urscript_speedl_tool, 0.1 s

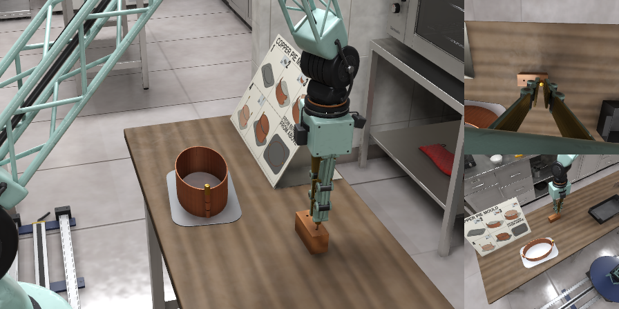R 185 804 1198, 0 100 0, 16 0 -99, 12. Base. Camera 908, 0 49 87, 100 0 0

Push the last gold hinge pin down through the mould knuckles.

speedl(in_tool([0.000, 0.000, -0.090, 0.00, 0.00, 0.00]), a=5)
rq_move(255)
set_base([0.000, 0.000, 0.00])
